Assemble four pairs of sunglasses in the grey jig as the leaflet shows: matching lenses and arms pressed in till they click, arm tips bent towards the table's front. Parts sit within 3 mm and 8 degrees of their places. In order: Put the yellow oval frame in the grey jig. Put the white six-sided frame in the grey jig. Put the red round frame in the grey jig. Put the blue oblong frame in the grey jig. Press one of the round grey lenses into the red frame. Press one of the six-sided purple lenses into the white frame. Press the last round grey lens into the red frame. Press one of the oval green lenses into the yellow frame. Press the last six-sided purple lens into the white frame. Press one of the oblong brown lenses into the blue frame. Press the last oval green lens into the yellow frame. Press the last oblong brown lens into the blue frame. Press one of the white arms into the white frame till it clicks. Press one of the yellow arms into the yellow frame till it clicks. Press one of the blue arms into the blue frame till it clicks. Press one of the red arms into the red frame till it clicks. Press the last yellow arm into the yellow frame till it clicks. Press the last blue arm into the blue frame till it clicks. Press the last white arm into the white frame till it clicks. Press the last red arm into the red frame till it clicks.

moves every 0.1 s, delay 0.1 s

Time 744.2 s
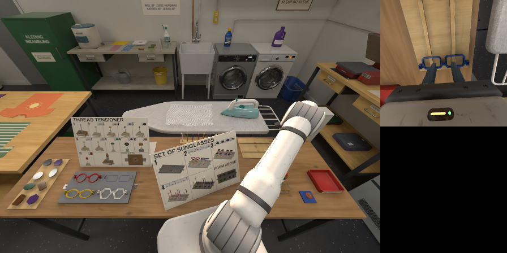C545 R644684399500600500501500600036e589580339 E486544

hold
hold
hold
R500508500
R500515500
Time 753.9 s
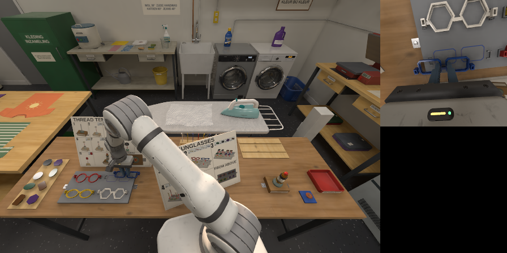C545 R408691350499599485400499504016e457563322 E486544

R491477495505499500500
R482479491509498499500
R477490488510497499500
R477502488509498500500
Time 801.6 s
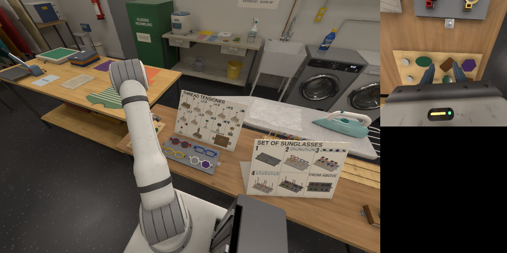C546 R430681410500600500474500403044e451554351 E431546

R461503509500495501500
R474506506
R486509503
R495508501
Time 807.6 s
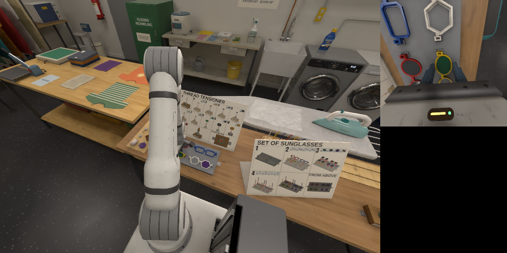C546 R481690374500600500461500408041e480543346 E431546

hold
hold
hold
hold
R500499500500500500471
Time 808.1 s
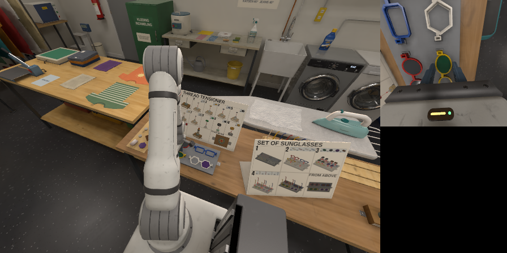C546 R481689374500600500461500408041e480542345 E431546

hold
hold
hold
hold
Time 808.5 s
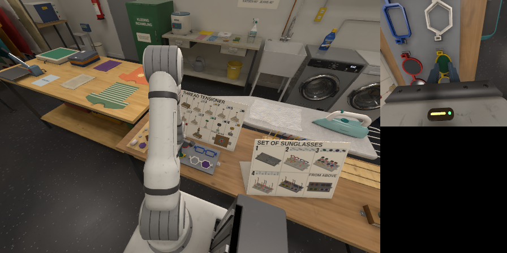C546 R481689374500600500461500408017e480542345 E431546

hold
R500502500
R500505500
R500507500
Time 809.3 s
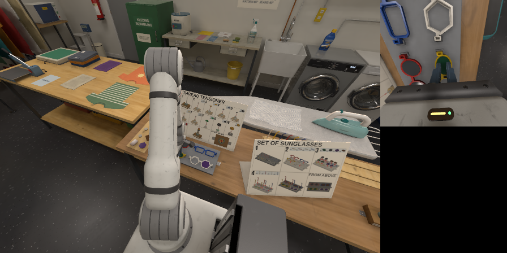C546 R481691375500600501461501408012e480544347 E431546

hold
hold
R500501500499500500539
R498489501499501500500
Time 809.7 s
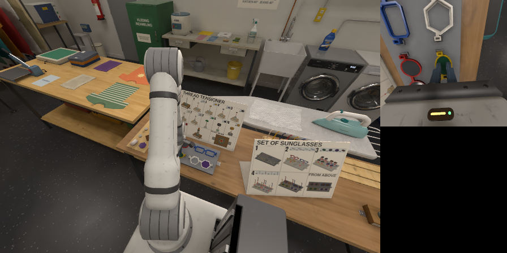C546 R481691375500600501461501408012e480544347 E431546

R486477504500505500500
R473471507500508500500
R459479512500510500500
R451491516500511500500
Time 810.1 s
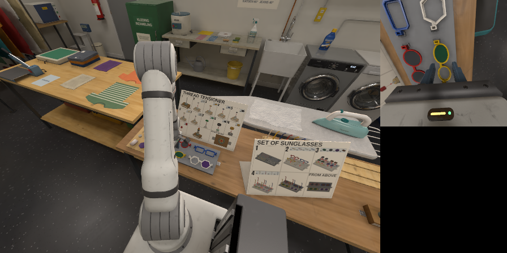C546 R474682377500600500454500411046e477538341 E431546

R448498516500512500500
R447500516500511500500
R447501515500511501500
R448501516500511501500
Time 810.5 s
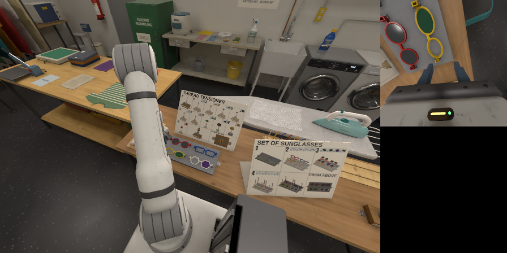C546 R452681383501600500440500420051e464540341 E431546

R448501516500511501500
R449501515500511500500
R454501513500511500500
R461502511500510501500
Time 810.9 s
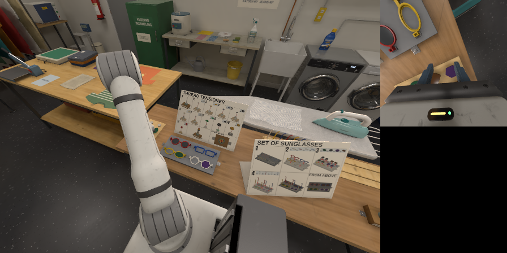C546 R431681389501600500428500431051e452545342 E431546

R475506508500507501500
R487510505
R495508502
hold
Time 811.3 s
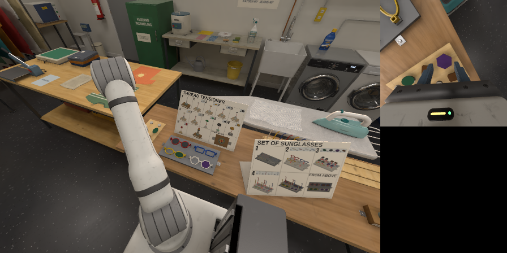C546 R421684392500600500422500437051e445549344 E431546

hold
hold
R500508499
R500515499
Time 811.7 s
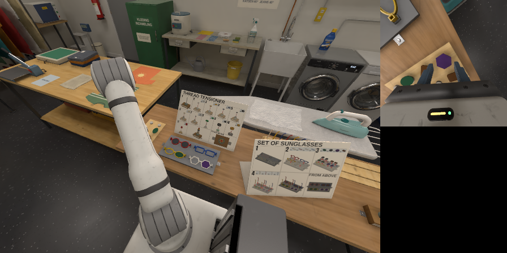C546 R421684392500600500422500437051e445550344 E431546

R500517499
R500513500
R501508500
hold
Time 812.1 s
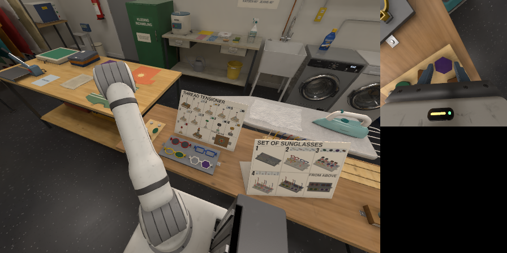C546 R421691392500600500422500437051e443554347 E431546

R500500500
hold
R500500500500500500460
R500500500500500500460
R500500500500500500460
hold
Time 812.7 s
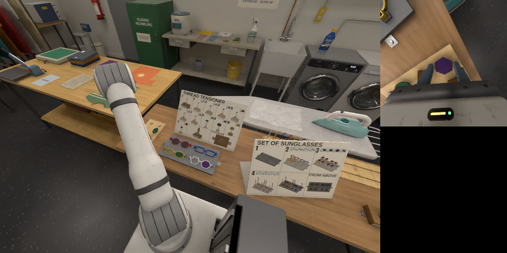C546 R421691392500600500422500437047e443554348 E431546

R500500500500500500460
R501500500500500500490
R501500500500500500490
R500500500500500500490
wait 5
R500496500
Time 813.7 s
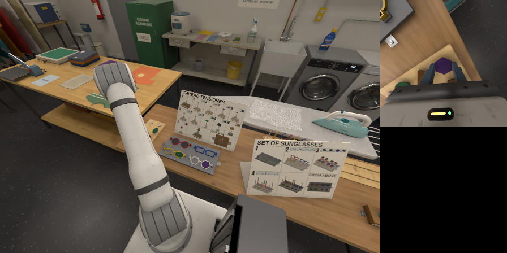C546 R421691392500600500423500437042e443554348 E431546

R502490499
R514480495500497500500
R527474491500493500500
R541480487500491500500
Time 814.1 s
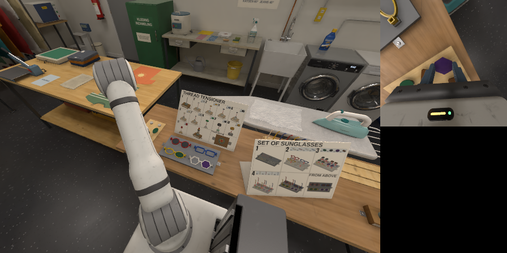C546 R425686391500600500424500435042e446551345 E431546

R549491484500492500500
R553499482500492500500
R554500482500492499500
R554500482500492499500
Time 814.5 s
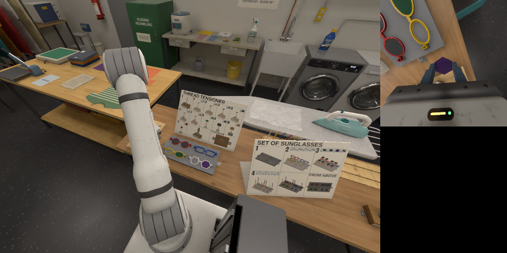C546 R445682384499600500433500426042e457543342 E431546

R553500483500492499500
R554501483500491500500
R554501482500491500500
R554501482500492499500
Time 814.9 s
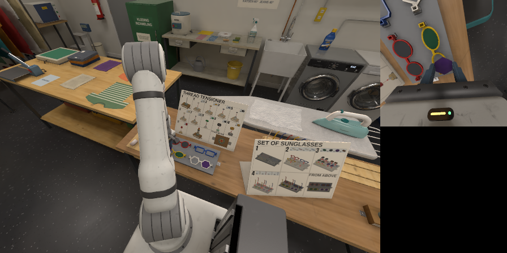C546 R467682377499600500443500418042e470539341 E431546

R553501482500492499500
R553501483500492499500
R552501483500492499500
R547501485499492500500
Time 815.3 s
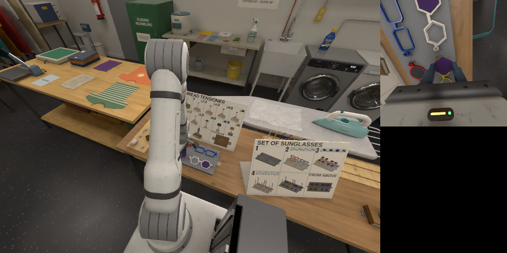C546 R489683369500600501453500412042e484537339 E431546

R540503487499492500500
R527507491500495499500
R515510495
R505507499
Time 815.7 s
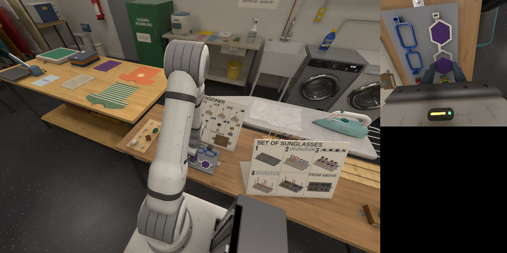C546 R504685364500600500461500408042e495537337 E431546

hold
R500500500
hold
R500501500
R500505500
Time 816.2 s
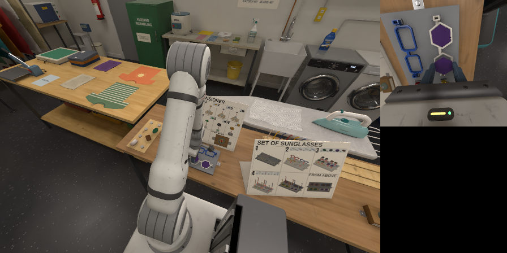C546 R505686364500600500461500408042e497539339 E431546

R500509500
R500510500
R500508500
R500505500
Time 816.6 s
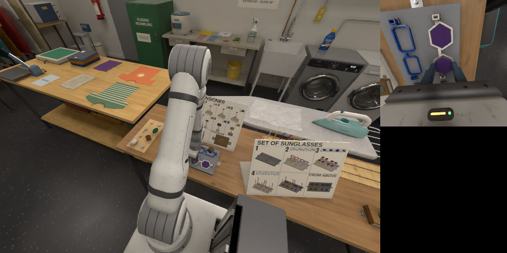C546 R505689364500600500461500408042e498541341 E431546

R500503500
hold
hold
R500501499500500500510
R500500499500500500506
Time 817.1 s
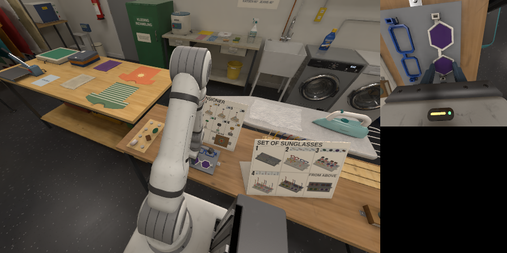C546 R505691364500600500461500408042e498542342 E431546

R500497500
R500494500
R500494500
hold
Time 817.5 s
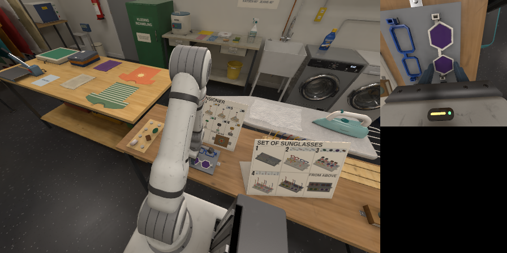C546 R505689364500600500461500408048e498541341 E431546

hold
hold
hold
hold
R500500500500500500471
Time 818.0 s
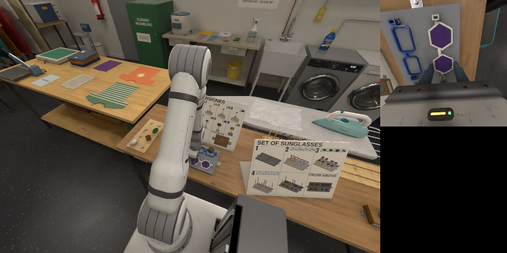C546 R505689364500600500461500408048e498541341 E431546

hold
hold
hold
hold
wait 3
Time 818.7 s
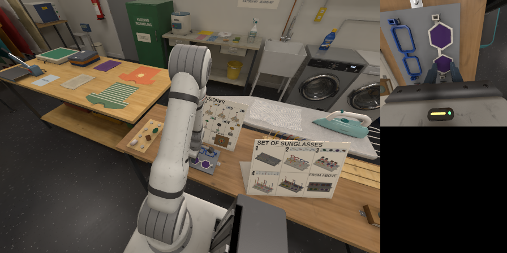C546 R505689364500600500461500408027e498541341 E431546

hold
hold
R500502500
R500504500
R500507500
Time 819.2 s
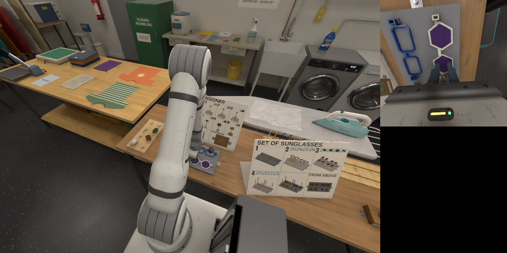C546 R505689364500600500461500408019e498541341 E431546

R500508500
R500509500
R500511500
R500512500
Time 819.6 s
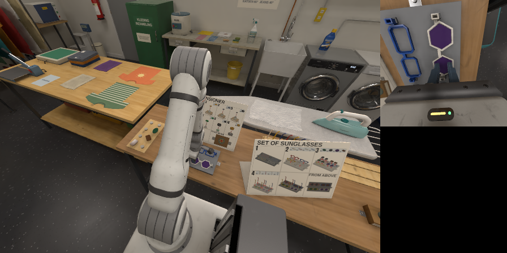C546 R505691365500600501461501408019e498542343 E431546

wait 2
R500501500499500500521
R498489501499501500500
R487476507500505500500
R474469513501510500500
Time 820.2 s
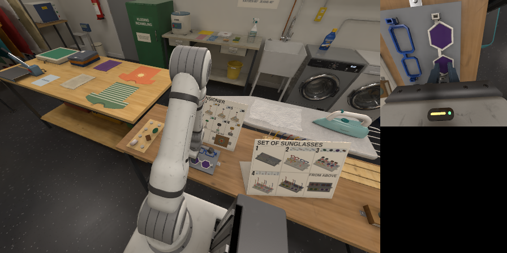C546 R504689364500600500460500408024e497541341 E431546

R462478521500513500500
R455491527500513500500
R451498529500513500500
R450500528500513501500
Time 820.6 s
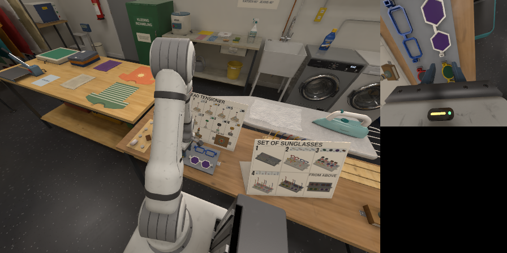C546 R490681372501600500446500416040e486536337 E431546

R450501527500513501500
R451501528500513501500
R450501528500513500500
R450501528500513500500
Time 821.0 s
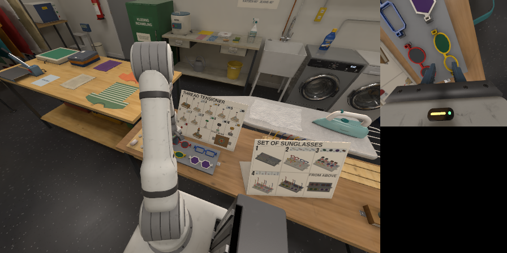C546 R470681384500600500431500428040e473539342 E431546

R450501528500513501500
R451501528500513501500
R451501527500512501500
R452501527501512500500
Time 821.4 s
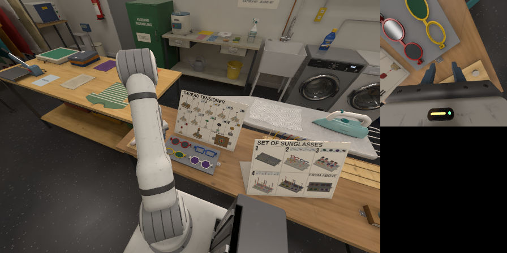C546 R449681396500600500419500442040e461545346 E431546

R456502525501513500500
R463503521500512501500
R476507514500508501500
R487509508
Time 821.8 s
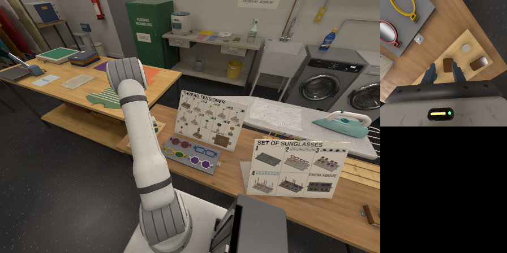C546 R431682406500600500410500457040e452552350 E431546

R495507503
hold
hold
hold
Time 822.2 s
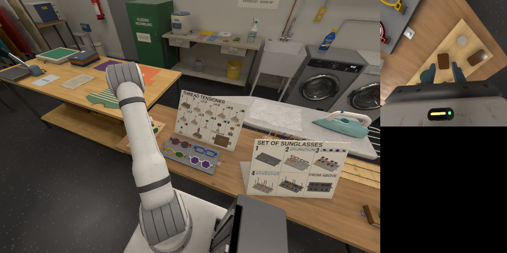C546 R427684408500600500408500460040e449556351 E431546

R500508500
R500515500
R500517500
R500513500
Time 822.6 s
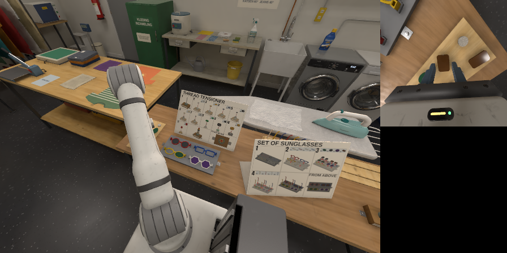C546 R427688408500600500408500460040e449558353 E431546

R501507500
R501503500
hold
hold
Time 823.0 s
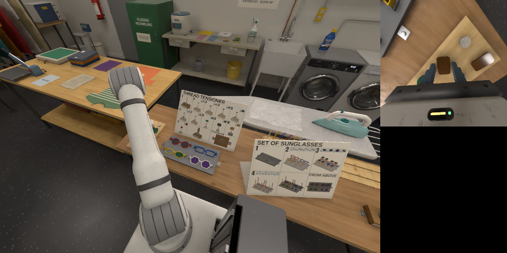C546 R427691408500600500408500460040e448560354 E431546

R500500500500500500460
hold
hold
hold
hold
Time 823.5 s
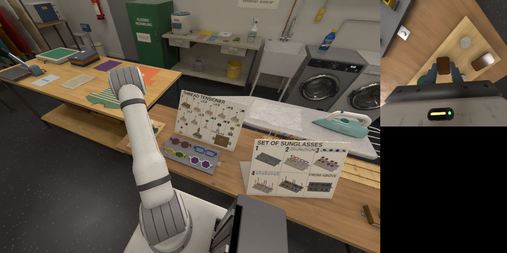C546 R427691408500600500408500460031e448560354 E431546

hold
R500496500
R502490499
R511479496500496500500
R524471493500492500500
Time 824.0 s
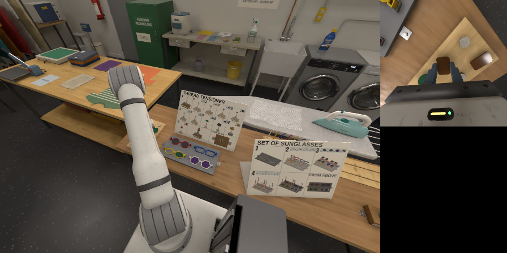C546 R428689408500600500409500459031e449559353 E431546

R538477489500490500500
R547489485500489500500
R551498484500489500500
R552500484500490499500
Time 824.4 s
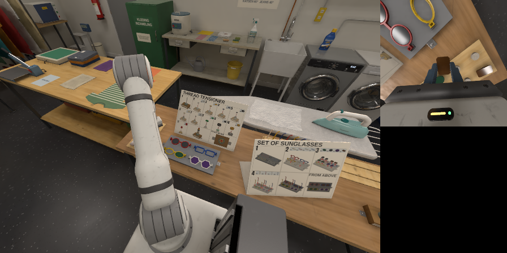C546 R444681403499600500416500446031e458549349 E431546

R552501484500490499500
R552501484499489500500
R552501485499489500500
R552501485500490499500
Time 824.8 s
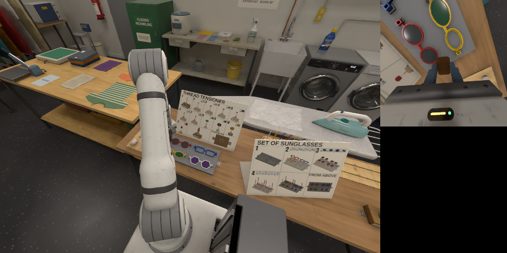C546 R466681396499600500425499434031e470545347 E431546

R552501484500490499500
R552501484500490500500
R552502484500490500500
R552501485500489499500
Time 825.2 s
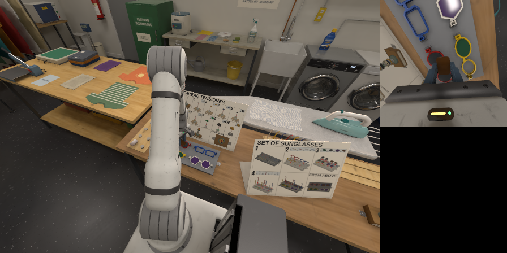C546 R488682390499600500435500424031e483542345 E431546

R551501484500489499500
R551501485500490499500
R551501484500490500500
R550501485500489500500
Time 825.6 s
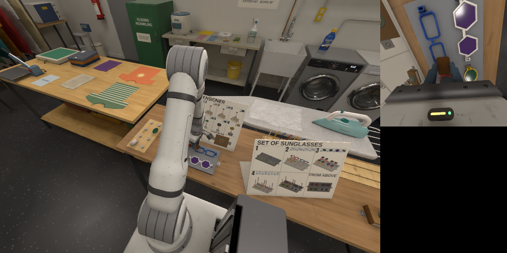C546 R509683383500600500448500415031e496542342 E431546

R545502486500490499500
R537503489500491499500
R524507493500494499500
R513509496
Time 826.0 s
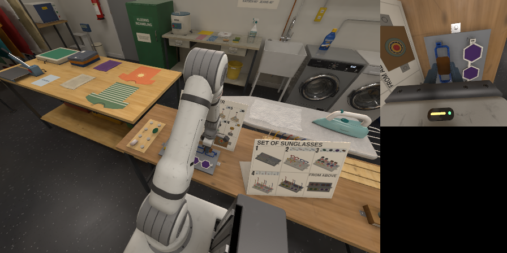C546 R526684378500600500460500408031e507542339 E431546

R505507498
R502503500500500500500
R500500500
hold
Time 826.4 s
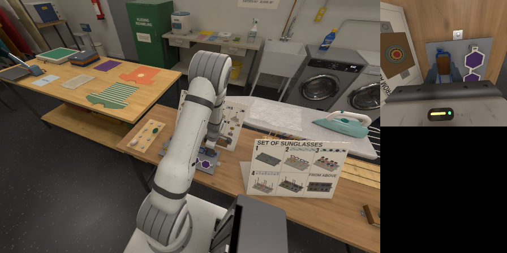C546 R529686377500600500461500408031e510544340 E431546

hold
hold
R500505500
R500510500500501500500
R501511500
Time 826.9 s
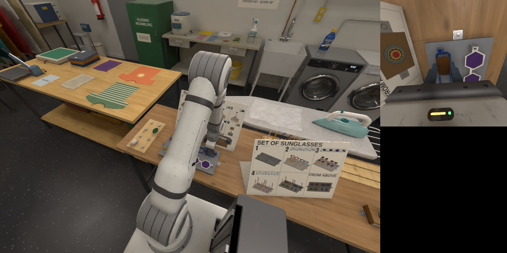C546 R529687377500600500461500408031e511545340 E431546

R500508499
R500505499
R500504500
hold
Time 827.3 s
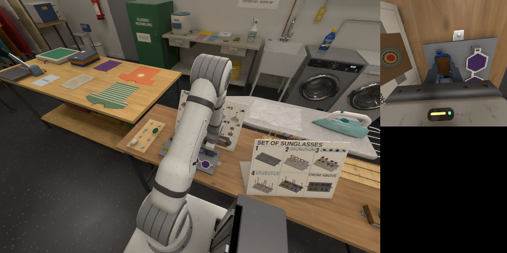C546 R529690377500600500460500408031e512547342 E431546

hold
R500502500500500500510
R500501500500500500506
R500498500
R500495500
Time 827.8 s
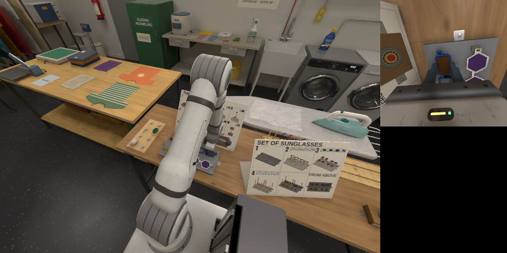C546 R529690377500600500460500408037e512547342 E431546

R500495500
hold
hold
hold
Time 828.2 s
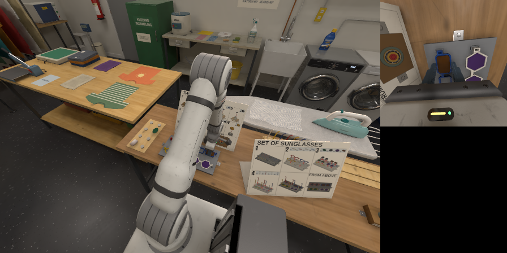C546 R529689377500600500460500408037e511546342 E431546

hold
hold
R500500500500500500476
hold
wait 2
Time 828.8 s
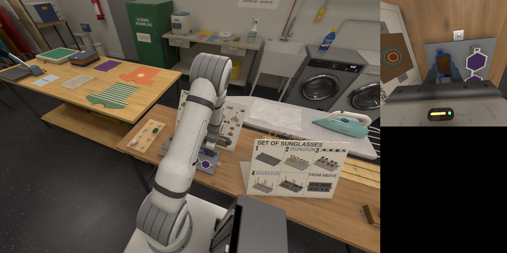C546 R529689377500600500460500408026e511546342 E431546

hold
hold
R500501500
R500504500
R500507500
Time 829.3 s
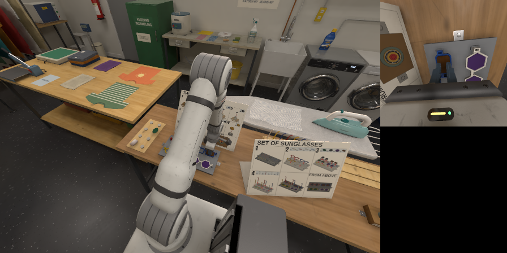C546 R529689377500600500460500408013e511546342 E431546

R500508500
R499510500
R499513500
R500513500
